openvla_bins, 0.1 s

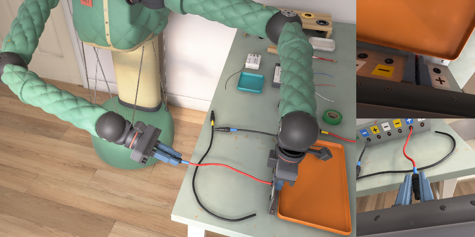R -7 118 930, 89 45 5, -29 66 -69, 14. L 273 178 864, 0 72 69, -29 66 -69, 4. Camera 761, -1 -73 -69

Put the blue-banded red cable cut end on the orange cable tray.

131 129 127 128 128 128 0 132 129 127 126 129 129 0
